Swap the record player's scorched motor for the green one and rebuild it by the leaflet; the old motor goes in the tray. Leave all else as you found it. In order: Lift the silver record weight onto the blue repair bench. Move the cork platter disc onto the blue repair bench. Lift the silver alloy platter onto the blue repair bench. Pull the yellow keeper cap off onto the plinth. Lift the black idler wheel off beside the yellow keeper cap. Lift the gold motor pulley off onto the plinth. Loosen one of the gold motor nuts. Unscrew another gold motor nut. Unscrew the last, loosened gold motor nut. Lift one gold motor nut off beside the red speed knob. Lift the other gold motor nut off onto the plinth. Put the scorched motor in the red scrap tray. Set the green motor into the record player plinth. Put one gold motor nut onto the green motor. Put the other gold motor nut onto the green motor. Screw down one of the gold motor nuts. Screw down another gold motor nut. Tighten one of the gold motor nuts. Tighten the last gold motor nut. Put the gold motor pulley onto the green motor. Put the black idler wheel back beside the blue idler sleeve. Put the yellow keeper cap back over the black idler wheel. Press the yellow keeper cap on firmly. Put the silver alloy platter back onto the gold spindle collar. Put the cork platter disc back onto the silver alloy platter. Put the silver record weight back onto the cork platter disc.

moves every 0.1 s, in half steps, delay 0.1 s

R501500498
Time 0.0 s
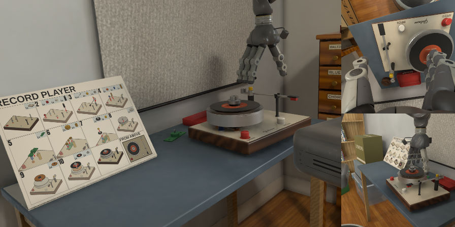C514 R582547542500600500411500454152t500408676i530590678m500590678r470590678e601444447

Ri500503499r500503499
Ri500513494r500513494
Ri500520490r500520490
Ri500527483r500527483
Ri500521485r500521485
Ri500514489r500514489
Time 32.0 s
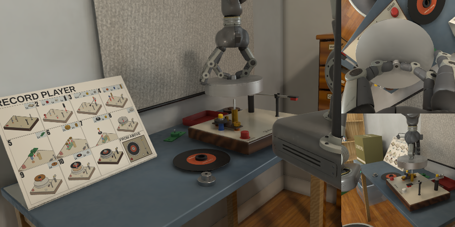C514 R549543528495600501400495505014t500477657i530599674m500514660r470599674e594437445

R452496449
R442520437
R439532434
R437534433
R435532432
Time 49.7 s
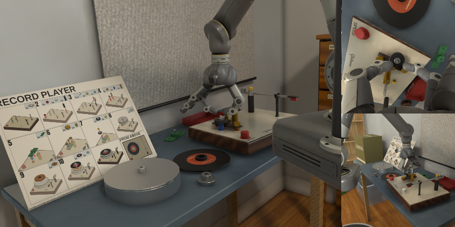C514 R536576518496600502411495546022t500476658i530624657m500521660r470625657e587442459

R500516500m500495500
R500508500t500505500m500495500
Rt500504500m500495500
Rt500498500m500495500
Rm500495500
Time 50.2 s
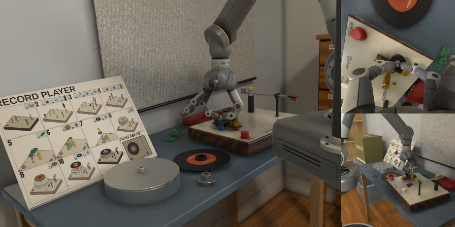C514 R536578518496600502411495546011t500480658i530624657m500514660r470625657e586443460

Rt500501499m500498499r500499501
Rt500504498i500496504m500497498r500496504
Ri500493506r500493506
Rt500505499m500496498r500493506
Rt500505498m500495497
Ri500495504m500494497r500494504
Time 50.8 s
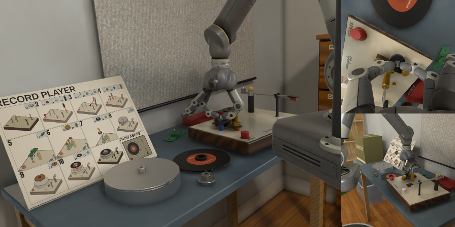C514 R536578518496600502411495546010t500481658i530618663m500514660r470618663e586443460

Rt500505498i500493505m500492496r500494504
Ri500493505r500493505
R500502500t500506497i500494504m500491495r500492505
Ri500494504m500490495r500492505
Rt500507497i500494504m500489494r500493504
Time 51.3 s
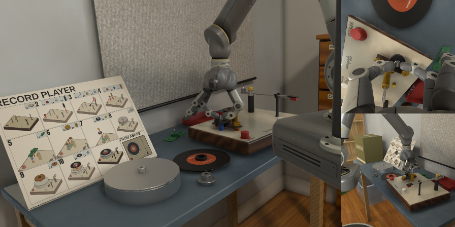C514 R536578518496600502411495546010t500481658i530610669m500514660r470608669e586443460

Ri500494503m500488494r500493504
Rt500508496i500495503m500488493r500493503
R500492500i500495502r500494503
R500474500i500495503r500495502
R500456500
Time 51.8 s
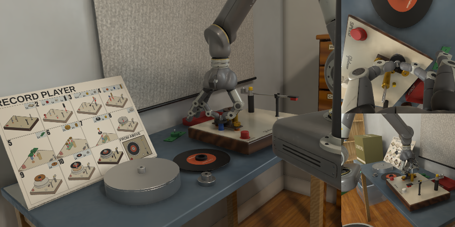C514 R536577518496600502411495546010t500481658i530601674m500514660r470598675e587442458

R500444500i500496502
R501438503
R504436506
R512442513
R524450523i500498500r500499501
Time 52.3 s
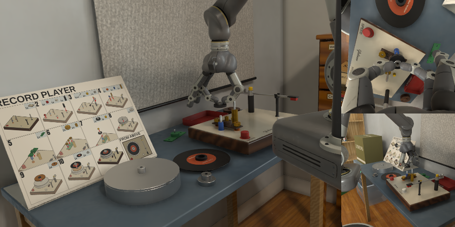C514 R537560519495600503411495546010t500481658i530596676m500514660r470596675e590439449

R540464537500498500500
R557478554500494500500
R568496565500492500500
R573510570500494500500
R572520568500494500500
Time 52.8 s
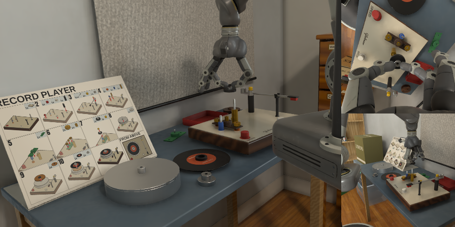C514 R551554532495600502409494542010t500481658i530594676m500514660r470595676e594440453

R564530559500494500500
R549538547501496498500
R534542531501498498500
R521546520
R511550510
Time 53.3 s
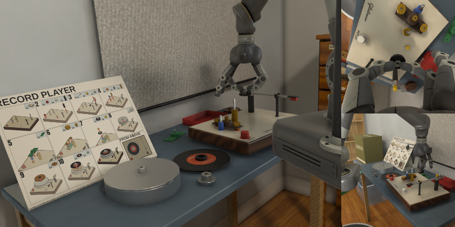C514 R565564545495600502408495538010t500481658i530594676m500514660r470595676e596444465

R505554504
R501554503
R500554500
R501552498
R500544500
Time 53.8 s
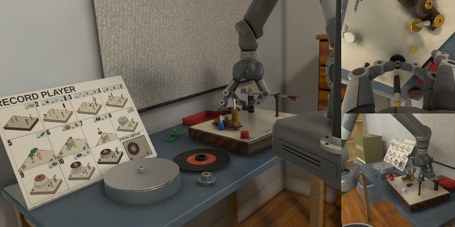C514 R566580546495600502408495538010t500481658i530594676m500514660r470595676e595448473

R500532500
R500518500t500504498m500493497
R501508498t500500499m500499500
R500504500t500498500m500501500
Rt500497500m500503500
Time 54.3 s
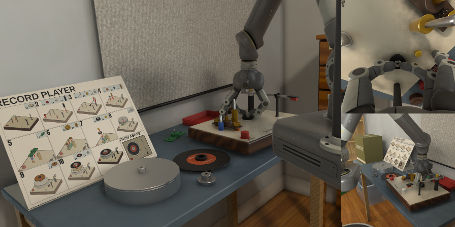C514 R566585546495600502408495538011t500480658i530594676m500514660r470595676e595450476

Rt500496500m500505500
Rt500494500i500509496m500507500r500506497
Rt500497500i500513494m500505500r500521488
Rt500499500i500521488r500521488
Ri500517489r500518488
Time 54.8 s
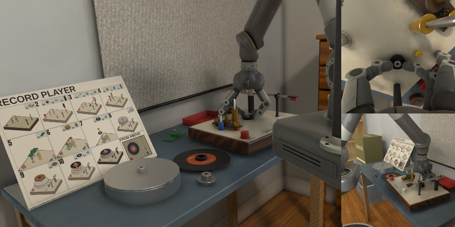C514 R566585546495600502408495538023t500476658i530604672m500521660r470608670e595450476

R500490500i500515488r500511491
R500474500i500510492
R501454498
R499434497r500505496
R489428490500498500500t500501500m500498499r500506495
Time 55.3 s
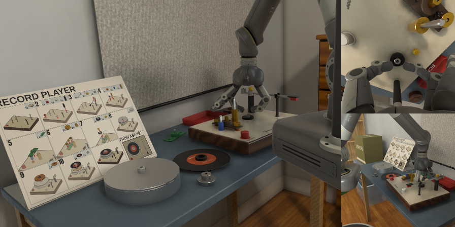C514 R566578546495600502408495538023t500476658i530624657m500522660r470619662e595447470

R473432475500494500500t500503499i500497502m500494498r500504497
R456444457500492500500t500501499i500500499m500498499r500503497
R442456443498488499500t500504499i500497502m500495498r500499500
R433466436498486499500t500501500i500502498m500499500r500502498
R433470436500486500500t500503499i500499501m500495498r500501499
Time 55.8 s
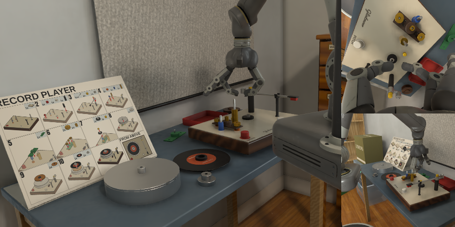C514 R553561534495600502405495530015t500479657i530622659m500517658r470619662e593441456

R442484441500488500500t500500501i500502499m500502502r500503497
R451506453497490501500i500502499r500505496
R468530472497492501500r500505496
R486548486
R497550497m500501500r500504496
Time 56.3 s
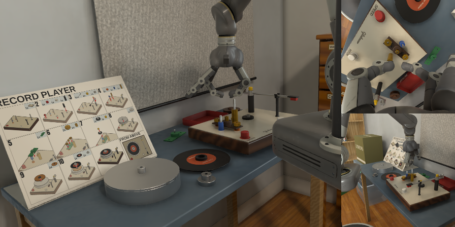C514 R542564523495600502402495522016t500479658i530625657m500518660r470622660e591440454

R500546500r500502498
R500530500
R500512500
hold
hold
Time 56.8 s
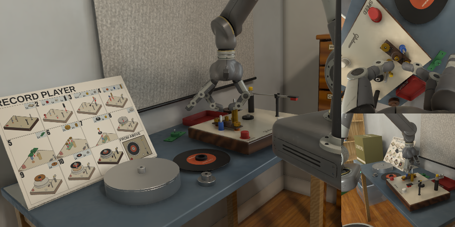C514 R542572523495600501403495522017t500479658i530625657m500519660r470624657e590442458

hold
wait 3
R501512498
R501524498
R501528498
R501524498t500505500m500496500
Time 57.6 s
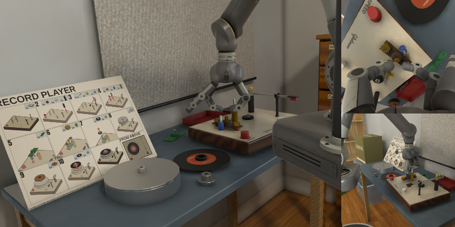C514 R542575523495600501403495522017t500479658i530625657m500519660r470624657e589443460

R501516498m500495500
Rt500505500m500495500
Rt500504500m500495500
R500500500t500504500m500495500
Rt500499500m500499500
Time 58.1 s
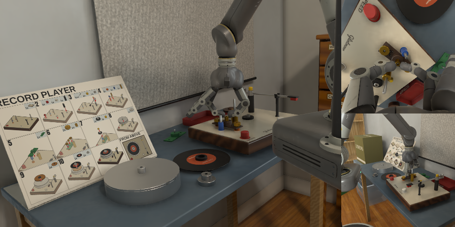C514 R542578522495600501403494522007t500484659i530625657m500513661r470624657e589443462

Rt500501498i500498502m500495497r500498501
Rt500502498i500496504r500494505
Rt500504498i500495504m500494497r500493506
Ri500495504r500494505
Rt500505498i500495504m500493497r500492506
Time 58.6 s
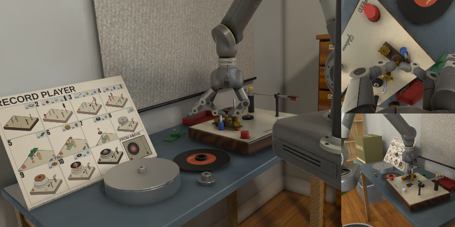C514 R542578522495600501403495522006t500483658i530619662m500513660r470618663e589443462

R500498500t500505497i500492506r500493505
R500482500i500492506m500492496r500492505
R500464500t500506497i500493505m500491495r500493505
R500448500i500494504m500490495r500492505
R500440500t500507496i500495503m500489494r500493504
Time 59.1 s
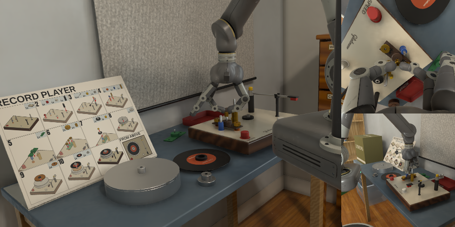C514 R542571522495600502403494522006t500484658i530609669m500513660r470607671e590441457

R501438504i500495503m500488494
R503444516t500508495i500495503m500488493r500495503
R508464543i500494503r500494503
R511486570
R515506588i500496502
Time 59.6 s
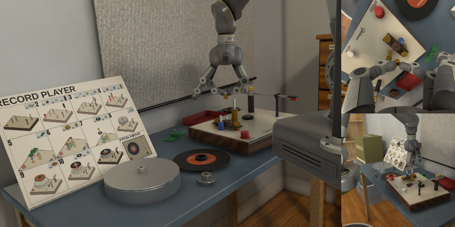C514 R544559534495600501403495522006t500484658i530601674m500513660r470597675e591441457

R515518595i500495502r500497501
R515524588
R513530572i500496502
R509540548
R503548527
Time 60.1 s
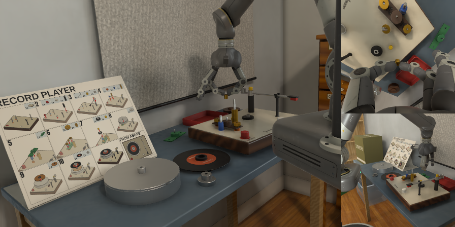C514 R547568553495600500403495522006t500484658i530595676m500513660r470595676e590450475

R502552511
R501552503
R501552498
R499550497
R498538499
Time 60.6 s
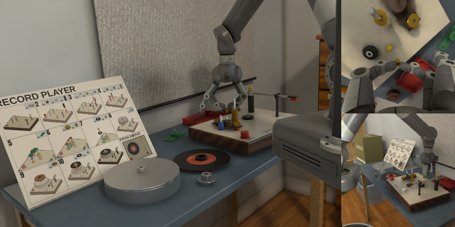C514 R547581554495600501403495522006t500484658i530595676m500513660r470595676e589455482

R500526500t500506497m500491495
R500512500t500502499m500497498
R501504498t500499500m500501500
Rt500498500m500502500
R500502500t500496500m500504500
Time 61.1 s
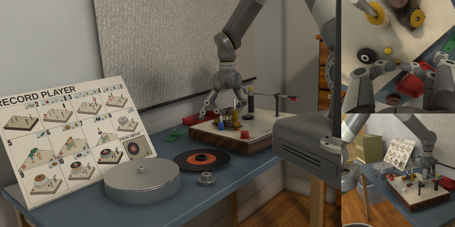C514 R547585554495600501403495522007t500483658i530595676m500513660r470595676e588456483

Rt500495500m500505500
Ri500514492m500505500r500514493
Rt500498500i500517491m500503500r500520489
Ri500517490r500522486
R500496500i500515489r500516489
